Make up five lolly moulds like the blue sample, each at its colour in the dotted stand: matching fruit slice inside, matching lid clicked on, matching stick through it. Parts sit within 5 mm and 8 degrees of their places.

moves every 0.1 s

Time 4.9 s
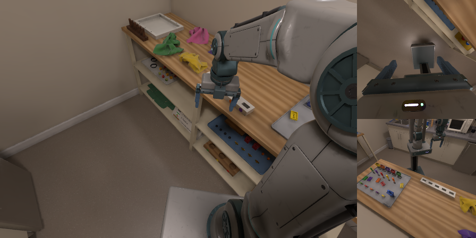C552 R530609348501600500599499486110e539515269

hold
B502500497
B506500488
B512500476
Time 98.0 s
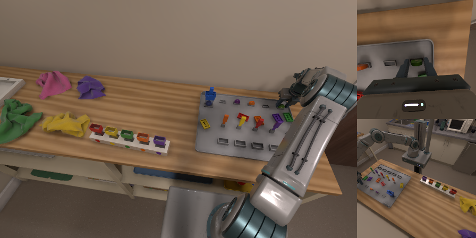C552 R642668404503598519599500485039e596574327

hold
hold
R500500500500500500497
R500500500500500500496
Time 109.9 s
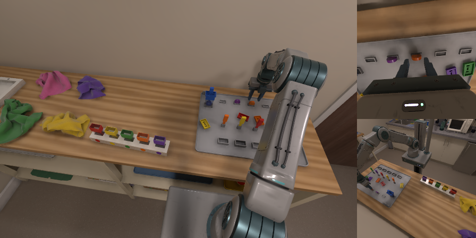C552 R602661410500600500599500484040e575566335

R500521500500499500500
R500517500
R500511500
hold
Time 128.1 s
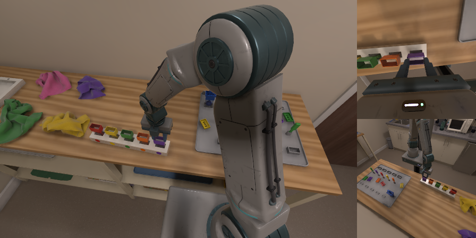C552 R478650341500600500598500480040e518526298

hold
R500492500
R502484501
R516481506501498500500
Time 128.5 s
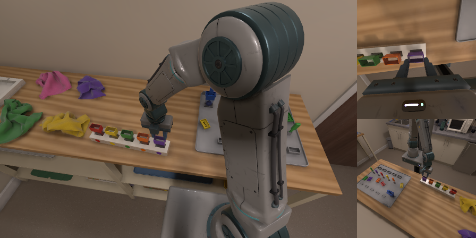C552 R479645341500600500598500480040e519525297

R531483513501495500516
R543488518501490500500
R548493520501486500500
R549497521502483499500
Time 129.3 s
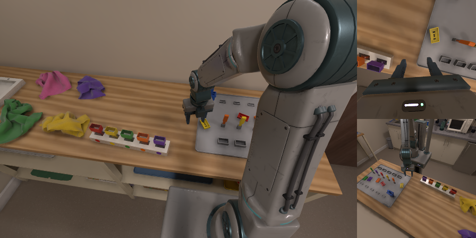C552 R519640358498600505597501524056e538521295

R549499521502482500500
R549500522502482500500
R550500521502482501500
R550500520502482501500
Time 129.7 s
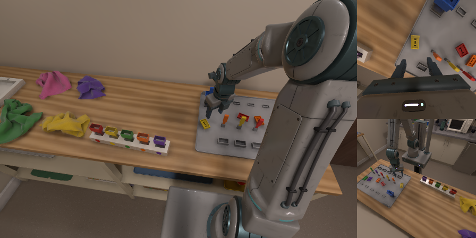C552 R541640367495600507587501549056e548523298

R549500521503482501500
R549501521502482501500
R549501521502482501500
R549504521502482501500
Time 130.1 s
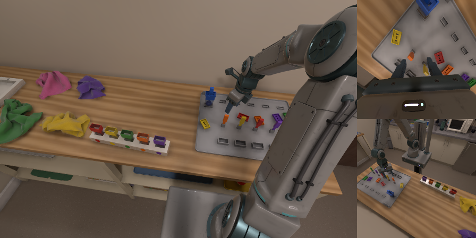C552 R562640376491599508571500571056e561528303

R548508520502482501500
R545516519502483501500
R541524517502485501500
R530531512501489501500
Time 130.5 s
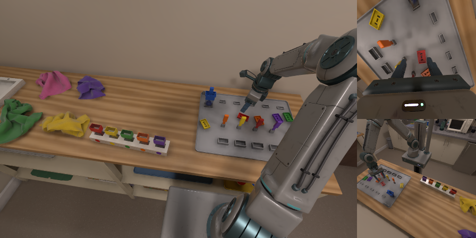C552 R581648384488599507552500586056e575537309

R518535507501493500500
R507532503
R501524501
R500515500500500500500
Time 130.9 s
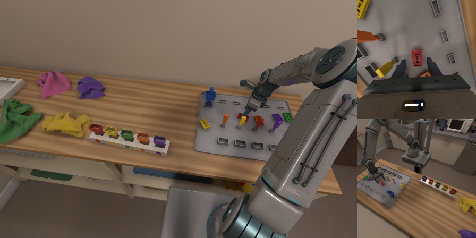C552 R584661385487599507548500588056e581546315

R500508499
R500503500
hold
hold
hold
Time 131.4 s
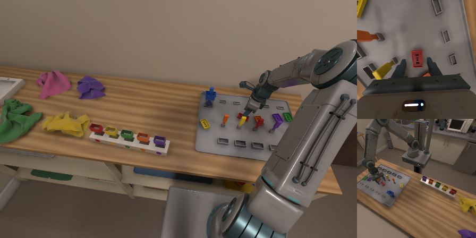C552 R584662386487599507548500588056e582547316

R501505500
R501510501
R501516501
R501518500
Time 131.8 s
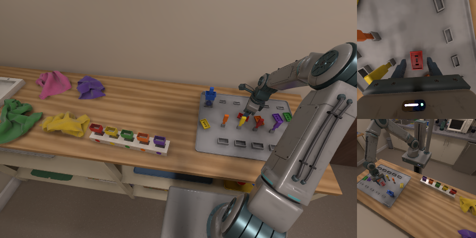C552 R584667386487599507548500588056e583549318

R501514500
R500509500
hold
hold
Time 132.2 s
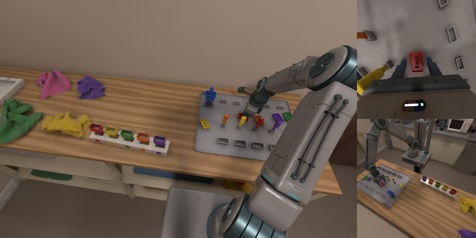C552 R584671386487599507548500588056e584552320

hold
R500500500500500500460
R500500500500500500460
R500500500500500500460
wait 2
R500500499500500500467
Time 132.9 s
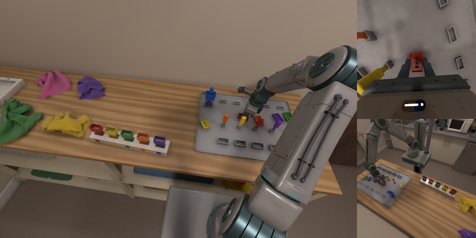C552 R584671386487599507548500588033e584552320

hold
hold
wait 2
R500494500
R500485500
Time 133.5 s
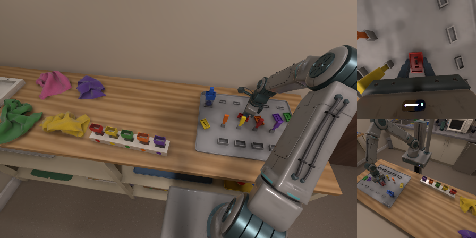C552 R584670386487599507548500588033e584551319

R497471500
R492460499
R483455498500499500500
R472457496
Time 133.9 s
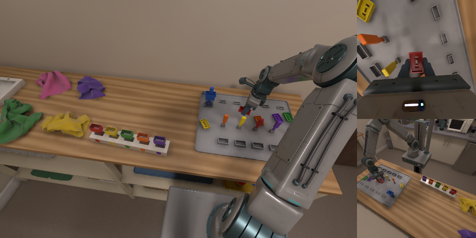C552 R580654385487599508547499588033e579542313

R461465494499498500500
R453473493499497501500
R450482493500497501500
R448489492500497500500
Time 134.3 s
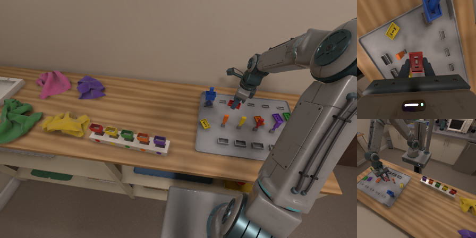C552 R562642382487599507544500590033e569533308

R446493492500497500500
R445496492
R445497491500498500500
R445497491500497500500
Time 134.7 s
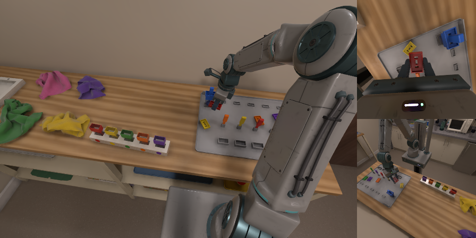C552 R538640379487599506541500591033e558529307

R445497491500497501500
R446497491499497501500
R447497492500497500500
R446497492500497500500
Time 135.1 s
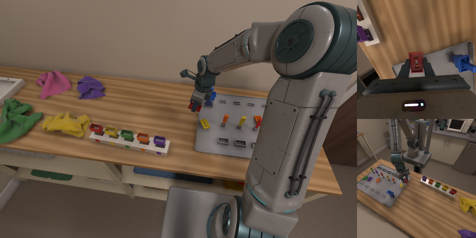C552 R514639375486599506537500593033e548528307

R445497491
R446497492500498500500
R446498491500497500500
R445498491500497500500
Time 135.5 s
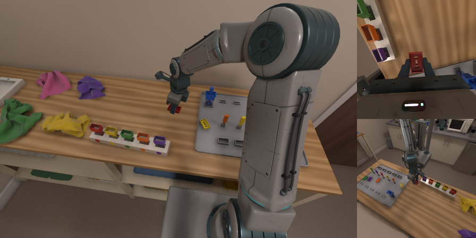C552 R491638371486599505534500594033e538529309

R446497491500497501500
R446497492500497501500
R446497492500497500500
R445498491500497500500
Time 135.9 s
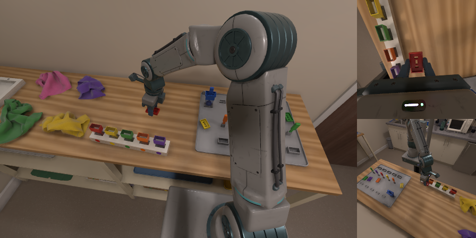C552 R467637368486599504530500596033e526532312

R445498491500498500500
R446498491500498500500
R446498491500497500500
R446497491500497501500
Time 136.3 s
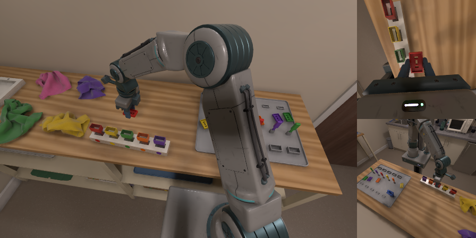C552 R443636364486599504526500597033e513538315

R446498492500497501500
R446499492
R445500491500498500500
R447502491501498500500
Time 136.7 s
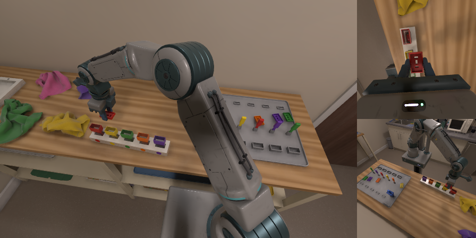C552 R419635360486599503523501597033e498547316

R454508492
R464514494
R480517497500499501500
R494517499
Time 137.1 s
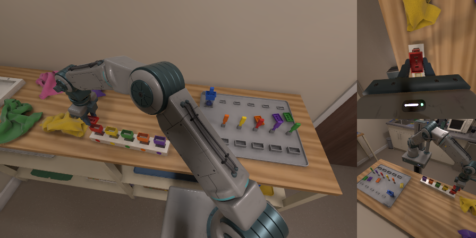C552 R404640358486599503521500598033e487557317

R500512500
R501507500
hold
R501501500
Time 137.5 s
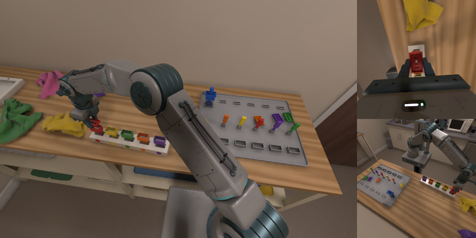C552 R404644358485599503521500598033e486559317

hold
hold
R500500500
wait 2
R501505500506500496500
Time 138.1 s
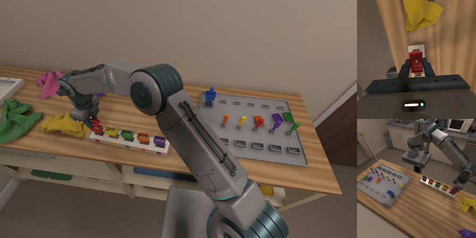C552 R404644358486599504521499598033e486559317

R501509500511500493500
R499509498511500492500
R500508499509500494500
R499505500503500498500
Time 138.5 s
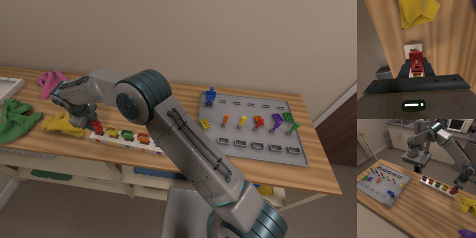C552 R404648358496598518520483597033e480559311

R498502499497500502500
R500502500490500507500
R501504500487501509500
R501502501490501507500
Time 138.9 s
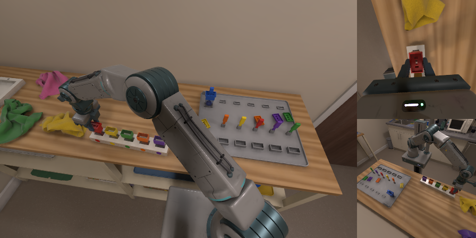C552 R403650357487599505522498598033e483561316

R500500500496500503500
R500500499
hold
hold
R501504500
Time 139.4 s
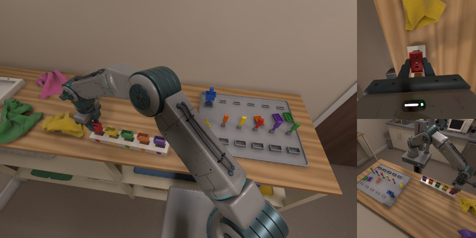C552 R403650358485599503521500598033e485561318

R501508500
R501509500
R501509500
hold
R501507500
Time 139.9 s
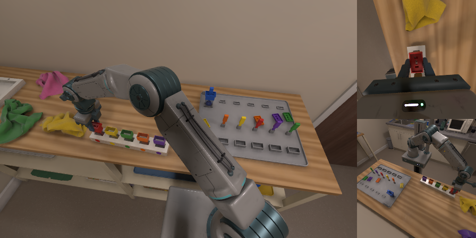C552 R403650358485599503521500598033e484561319

R501501500
R501495500
R501493500
R500494500
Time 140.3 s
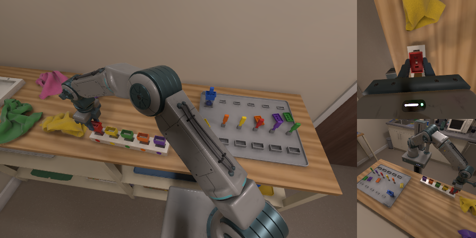C552 R404648358485599503521500598033e485560318

hold
hold
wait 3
R500503500
R501506500500500500523
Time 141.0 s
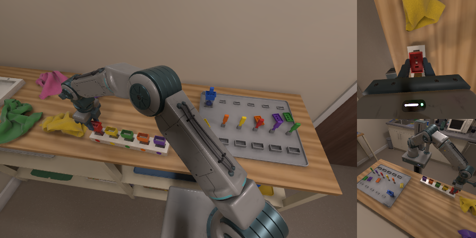C552 R404649358485599503521500598033e485561318

R501505500
R500502500
hold
R500500500
hold
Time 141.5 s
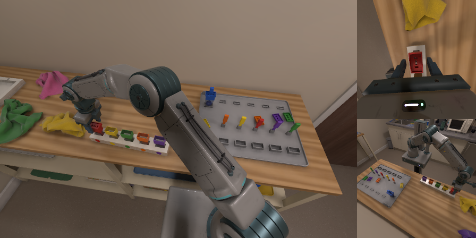C552 R404650358485599503521500598056e485561318

hold
R500492500
R503485500
R517482502500501500500
